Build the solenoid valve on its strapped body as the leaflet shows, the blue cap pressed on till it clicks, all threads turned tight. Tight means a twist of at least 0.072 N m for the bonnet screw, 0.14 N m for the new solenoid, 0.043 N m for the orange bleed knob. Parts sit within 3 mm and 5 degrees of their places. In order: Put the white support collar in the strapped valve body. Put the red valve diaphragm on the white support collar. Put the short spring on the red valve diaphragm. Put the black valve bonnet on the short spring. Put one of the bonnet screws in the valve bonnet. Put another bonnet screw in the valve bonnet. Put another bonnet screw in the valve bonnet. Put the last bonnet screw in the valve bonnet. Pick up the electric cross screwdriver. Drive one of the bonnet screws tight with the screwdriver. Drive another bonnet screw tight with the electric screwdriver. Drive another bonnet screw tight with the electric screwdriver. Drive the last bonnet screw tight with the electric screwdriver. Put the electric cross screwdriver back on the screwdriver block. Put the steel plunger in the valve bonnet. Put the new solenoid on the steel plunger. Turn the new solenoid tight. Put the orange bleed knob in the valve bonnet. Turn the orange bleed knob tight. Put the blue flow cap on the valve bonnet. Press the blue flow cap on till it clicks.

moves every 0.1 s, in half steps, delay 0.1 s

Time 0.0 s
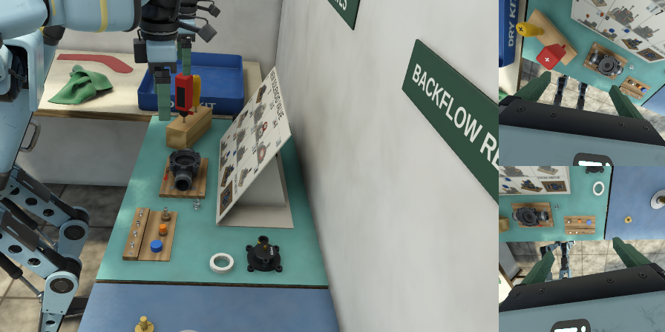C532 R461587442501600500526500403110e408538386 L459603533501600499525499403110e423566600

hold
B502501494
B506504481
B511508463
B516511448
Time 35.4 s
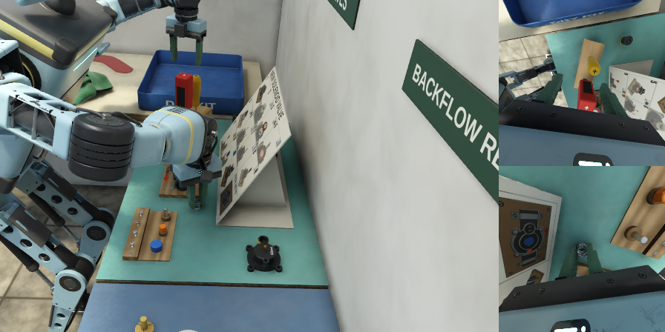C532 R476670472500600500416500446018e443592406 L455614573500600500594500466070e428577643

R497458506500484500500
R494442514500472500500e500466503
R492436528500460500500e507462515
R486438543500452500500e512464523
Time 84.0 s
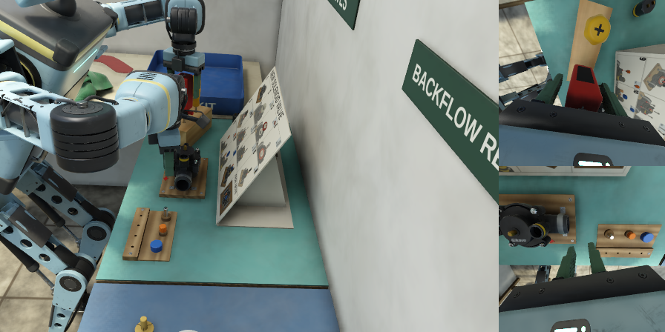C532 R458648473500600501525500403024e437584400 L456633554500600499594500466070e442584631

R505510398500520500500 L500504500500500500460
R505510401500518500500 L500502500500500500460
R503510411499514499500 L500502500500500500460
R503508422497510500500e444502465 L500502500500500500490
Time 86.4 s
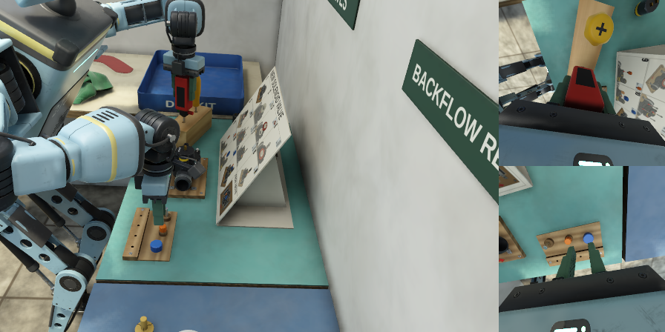C532 R460652435501600501505501400024e408588378 L456635554500600499594500466042e441584631

hold
L500490500
L500474500
L501448499
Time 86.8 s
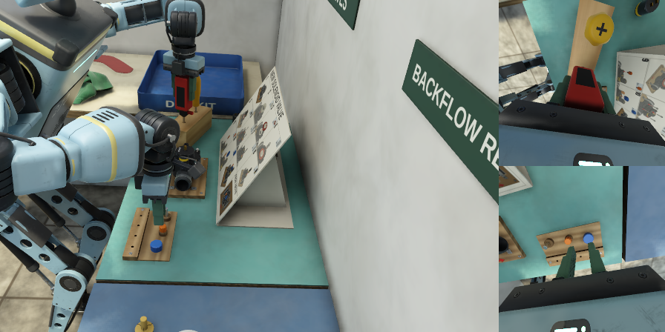C532 R460652435501600501505501400024e408588378 L456634555500600499594500466042e441583631

L501426499
L500422500
L501432496500504500500
L508446474500514500500
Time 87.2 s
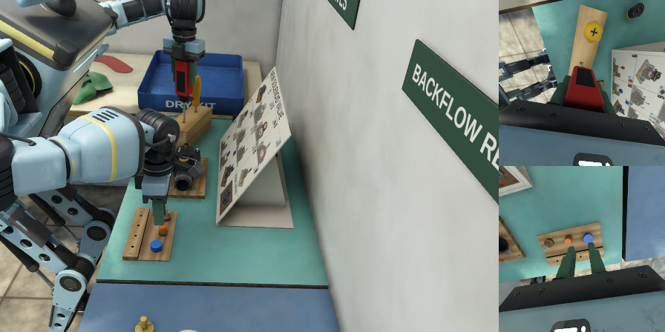C532 R460652435501600501505501400024e408588378 L456619554500600499594500466042e441576629

L516458452500524500500
L525470429500532500500e536478432
L529480416500536500500e539480418
L529488411500538500500
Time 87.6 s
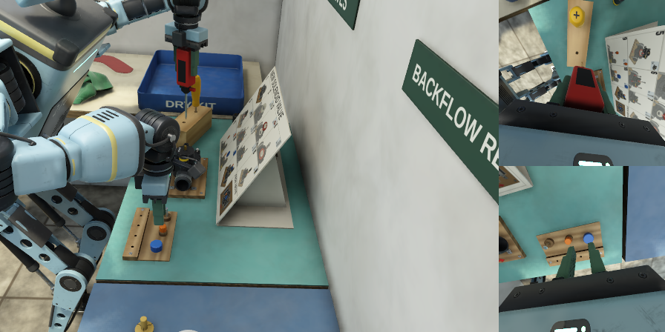C532 R460652435501600501505501400024e408588378 L460611543500600500586500448042e448571615

L529490411499538499500
L529490413499538499500
L529492416499536499500
L526500425500532500500
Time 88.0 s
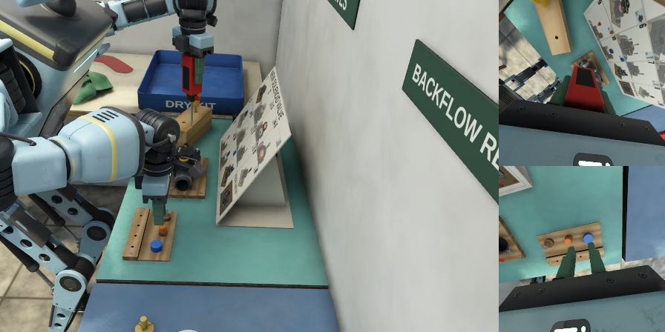C532 R460652435501600501505501400024e408588378 L466609526500600500570500429042e454571601

L522510435501526499500
L515518459499520499500
L507522482499514499500
L501518496
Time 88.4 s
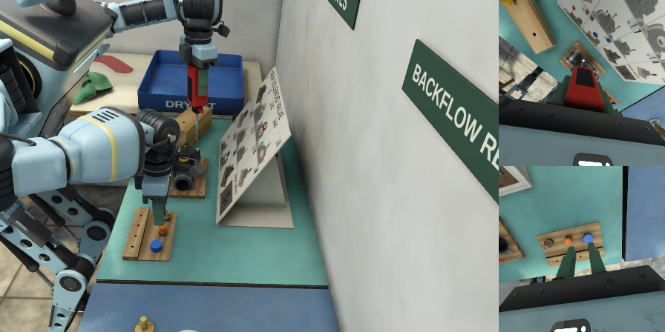C532 R460652435501600501505501400024e408588378 L471612512500600500553500415042e457573587

L500510500
L500504500
hold
hold
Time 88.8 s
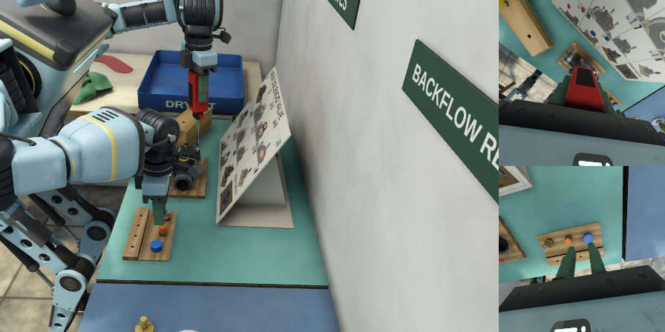C532 R460652435501600501505501400024e408588378 L471614511500600500552500414042e457574586

hold
L500504500
L500514500
L499520501
L500516500
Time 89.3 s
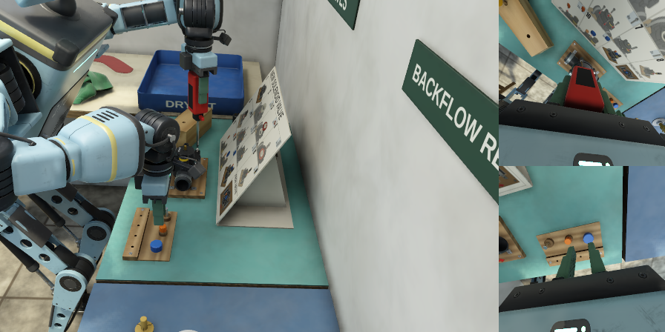C532 R460652435501600501505501400024e408588378 L471617512500600500552500414042e457575587

L500516500
hold
hold
hold
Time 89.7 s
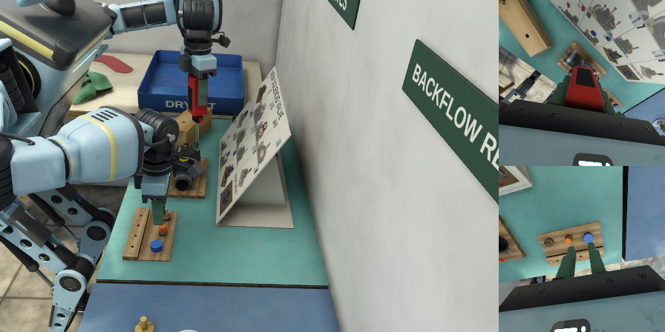C532 R459652435501600501505501400024e408588378 L470617512501600500552499414042e457576587

hold
L500516500
hold
hold
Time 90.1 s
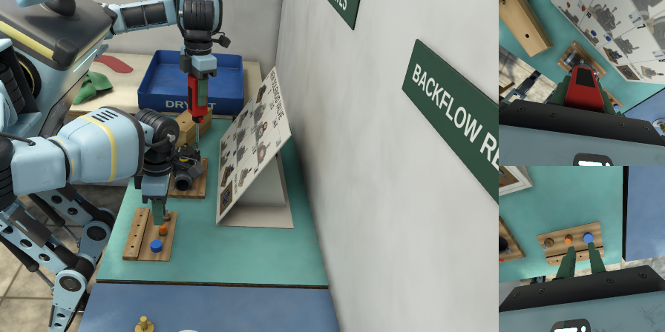C532 R459652435501600501505501400024e408588378 L470617512501600500552499415042e457576587

hold
hold
L501516499
hold
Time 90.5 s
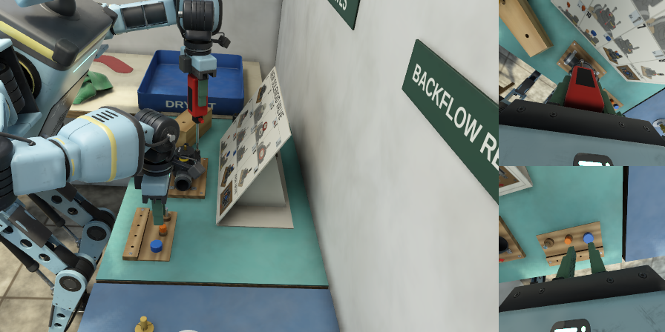C532 R459652435501600501505501400024e408588378 L470617512501600500552499415042e457576587

L500516500
hold
hold
hold
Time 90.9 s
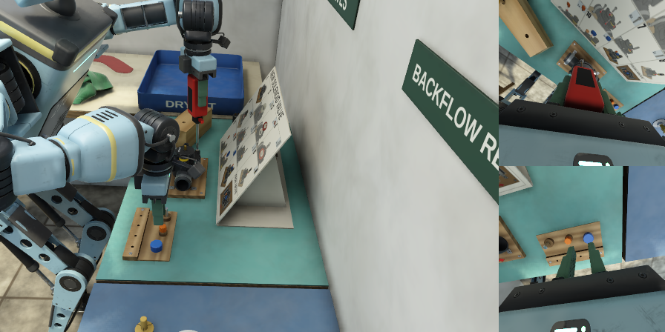C532 R459652435501600501505501400024e408588378 L470617512501600500552499415042e457576587

L501516501
hold
L500516500
L501516499
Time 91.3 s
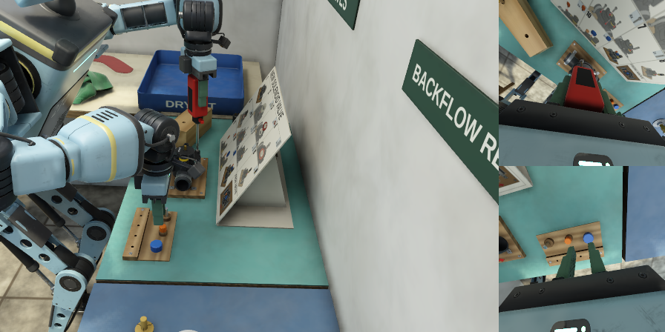C532 R459652435501600501505501400024e408588378 L470618512501600499552499415042e457576587

hold
hold
L500516500
hold
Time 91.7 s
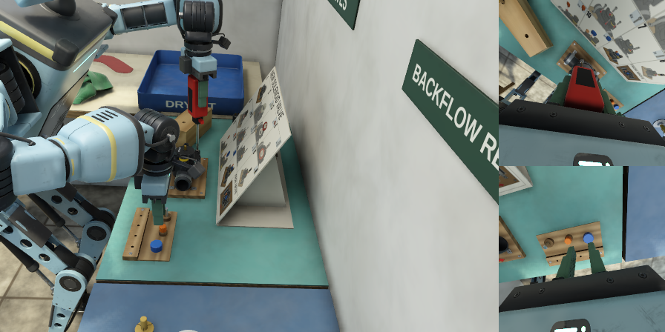C532 R459652435501600501505501400024e408588378 L471618511501600500552500415042e457576587

hold
hold
L500516500
hold
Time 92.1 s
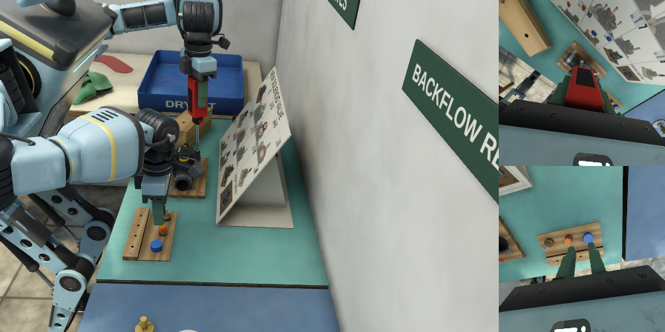C532 R459652435501600501505501400024e408588378 L470618512501600500553499415042e457576587

hold
hold
L501516499
hold
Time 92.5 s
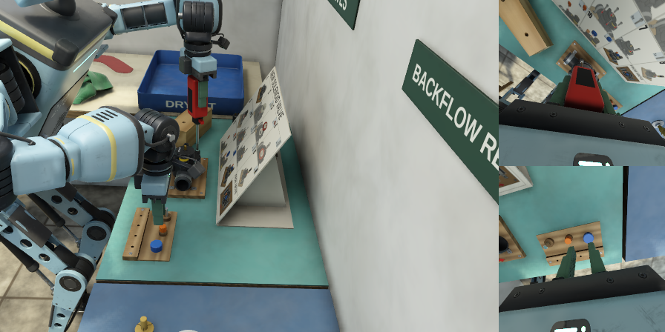C532 R459652435501600501505501400024e408588378 L470618512501600500553499415042e457576587

hold
hold
L500510500500498500500
L500504500500494500500
L501492499
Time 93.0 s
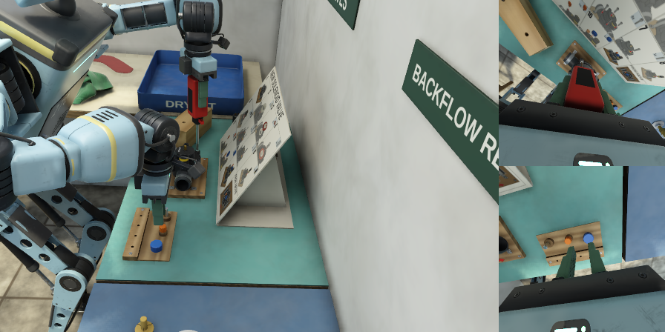C532 R459652435501600501505501400024e408588378 L470618512501600500554499416042e457576587

L500476497499498501500
L493450493e493466490
L483436483e486442483
L464448462e485446466
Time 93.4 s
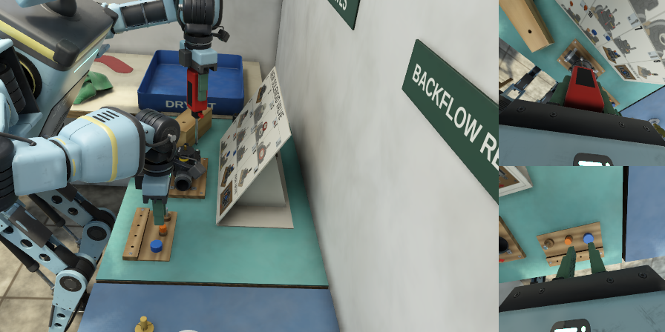C532 R460652435501600501505501400024e408588378 L469610510500600499556499417042e456569585

L448474444e491468449
L443502438
L449518447
L466528466
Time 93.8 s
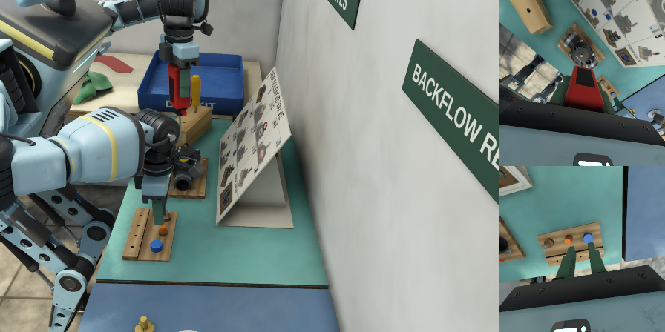C532 R460652435501600501505501400024e408588378 L459608499500600500556500417042e455565577

R500500500 L484530485
L494522494
L499512499
L500504500
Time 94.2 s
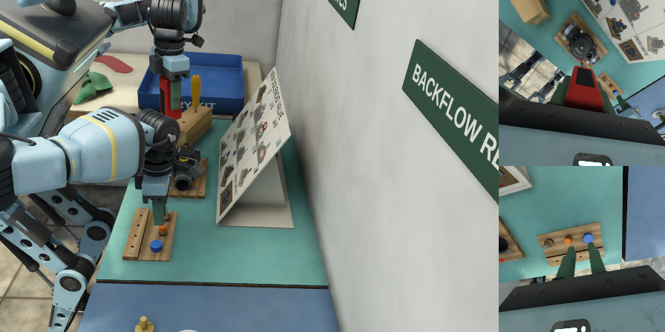C532 R460652435501600501505501400024e408588378 L455613495500600499556499417042e455568573

hold
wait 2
L500506500
L501518501
L503522500
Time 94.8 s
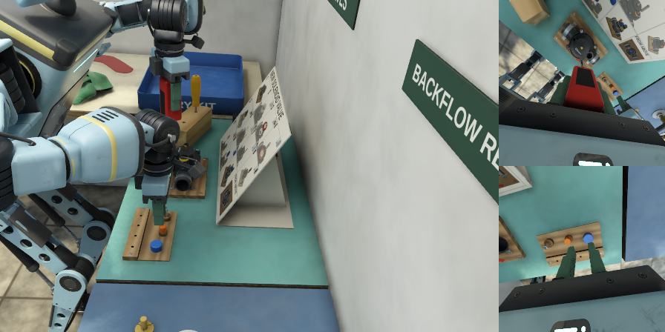C532 R460652435501600501505501400024e408588378 L455615496500600499556499417042e456569573

L501518501
L500516500
L500516500501500499500
hold
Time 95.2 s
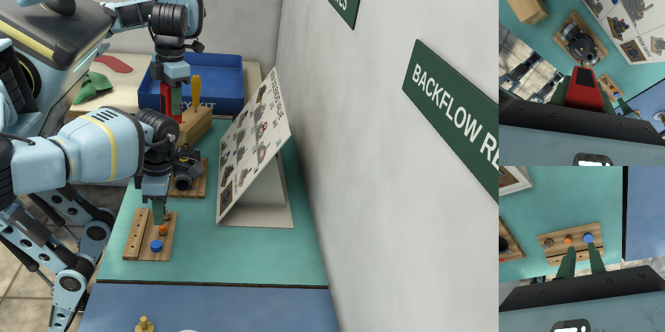C532 R459652435501600501505501400024e408588378 L456617496500600499556499417042e456570573

hold
hold
hold
hold
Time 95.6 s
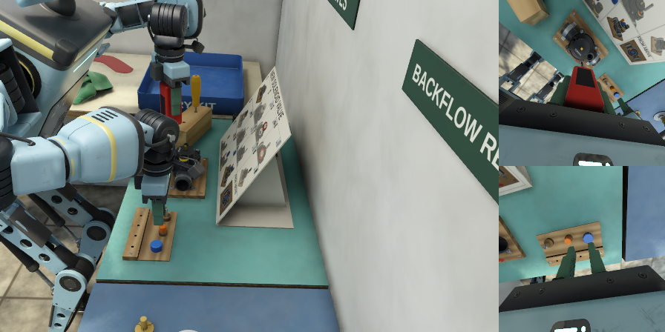C532 R459652435501600501505501400024e408588378 L456617496500600499556500417042e456570573

L501516499
hold
L501516501
L501516501
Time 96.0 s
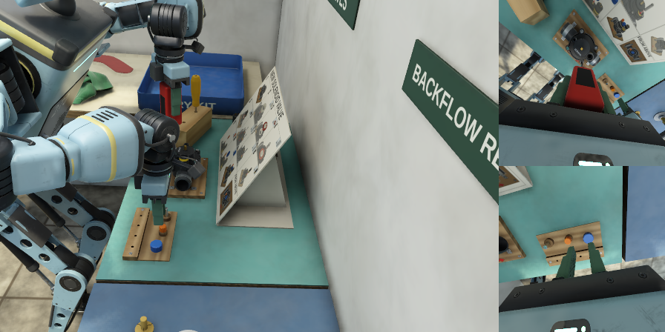C532 R459652435501600501505501400024e408588378 L456617495500600500556500417042e456570573

hold
hold
hold
hold
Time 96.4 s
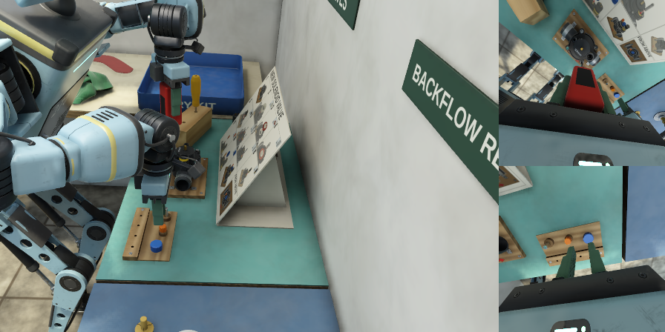C532 R459652435501600501505501400024e408588378 L456617496500600500556500417042e456570573

L503516500
hold
L501516501
hold
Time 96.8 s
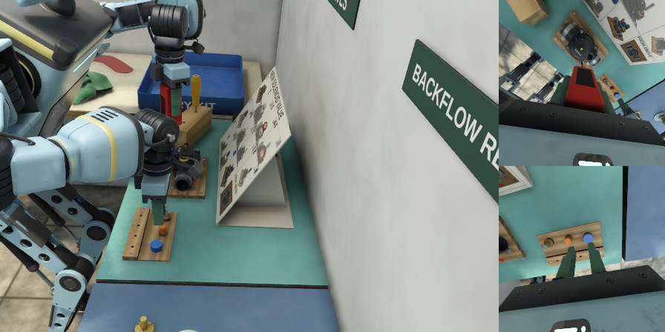C532 R459652435501600501505501400024e408588378 L456618496500600500556500417042e456570573

hold
L501516499
hold
hold
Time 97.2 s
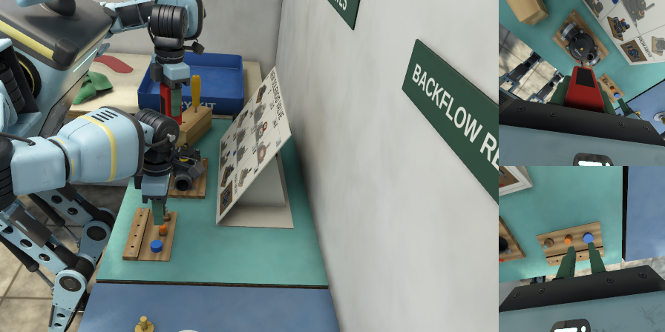C532 R459652435501600501505501400024e408588378 L456618496500600500556500417042e456570573

L501516501
hold
hold
L503514500500500500500
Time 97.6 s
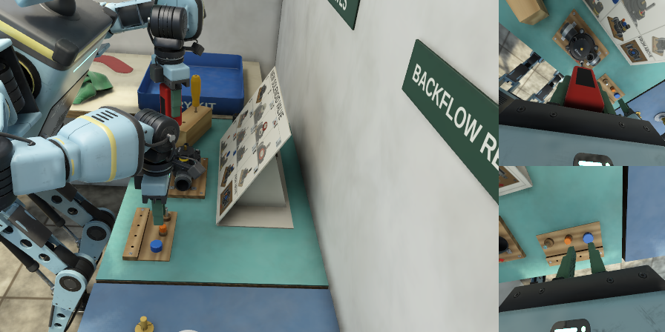C532 R459652435501600501505501400024e408588378 L456618496500600500556500417042e456571573

hold
L500516500
hold
hold
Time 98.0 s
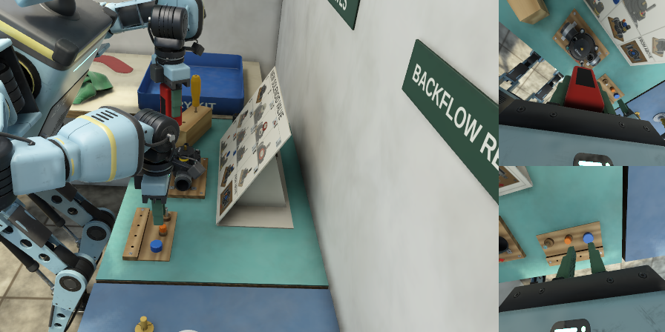C532 R459652435501600501505501400024e408588378 L456618496500600500557500418042e456571573

hold
hold
hold
hold
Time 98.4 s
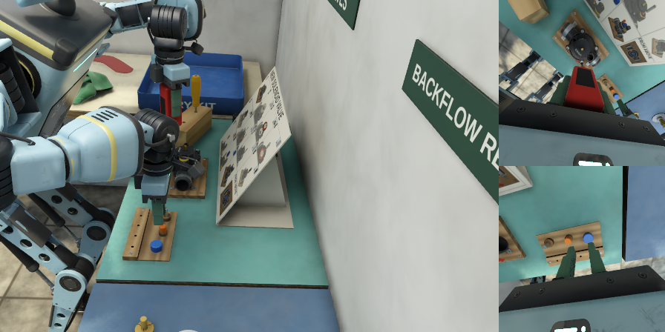C532 R459652435501600501505501400024e408588378 L456618496500600499557499418042e456571573

L501512499500498500500
L501506499500494500500
L501494499
L503480500500498500500
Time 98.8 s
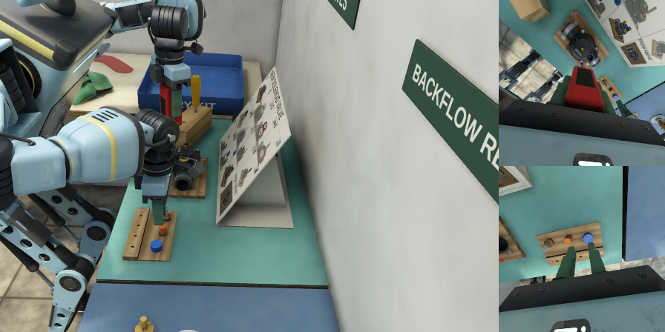C532 R459652435501600501505501400024e408588378 L456618496500600500559500420042e456570573

L507456501
L513442501
L533452501
L550474501
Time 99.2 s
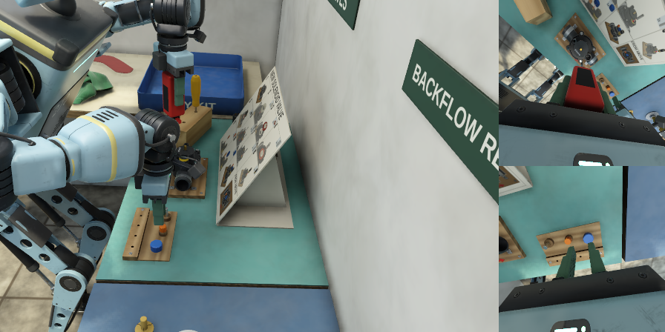C532 R459652435501600501505501400024e408588378 L459609496500600500560500420042e455566572

L559498502
L557516502
L538528501
L517528500
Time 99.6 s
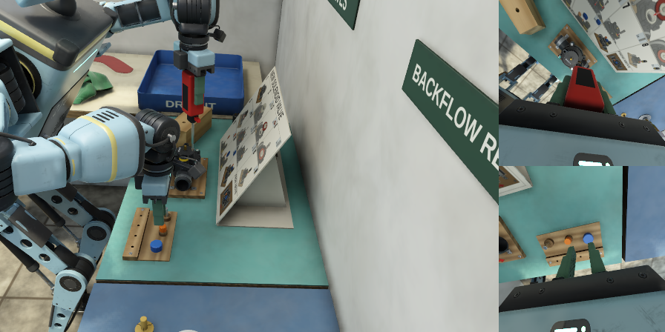C532 R460652435501600501505501400024e408588378 L471611496500600500560500420042e456569571

L506518500
L500508500
L500504500
hold
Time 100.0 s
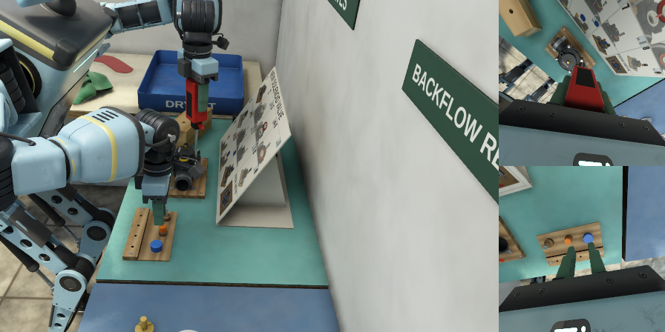C532 R460652435501600501505501400024e408588378 L471614496500600500560500420042e456571571

hold
hold
L497504500
L497516500
L497522500
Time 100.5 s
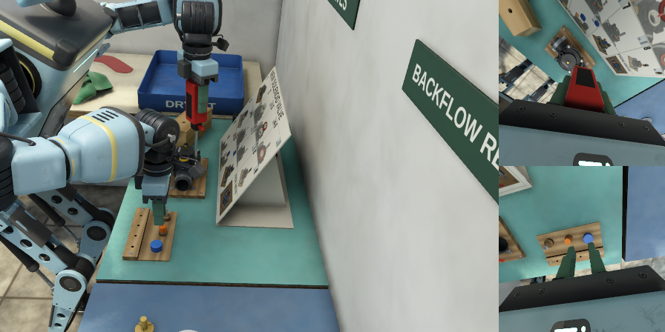C532 R460652435501600501505501400024e408588378 L471616496500600500560500420042e456572572

L500518500
L500514500
L500516500
hold
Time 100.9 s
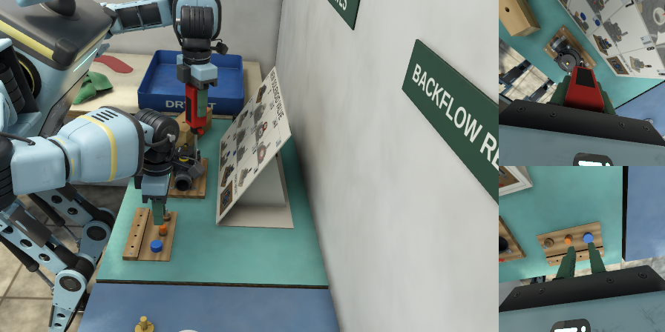C532 R459652435501600501505501400024e408588378 L471617496501600500560499420042e457572572

L500516500500500500500
hold
hold
hold
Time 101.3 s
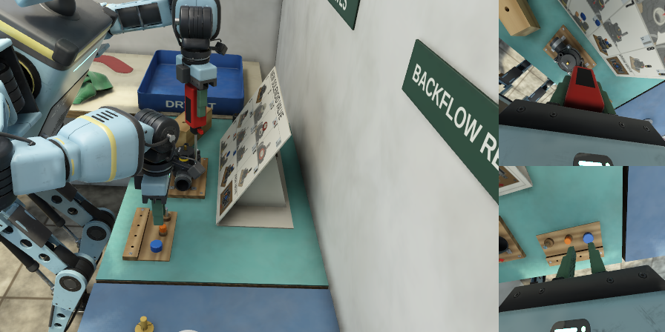C532 R459652435501600501505501400024e408588378 L471617496501600500560499420042e457572572

hold
L501516499
hold
hold
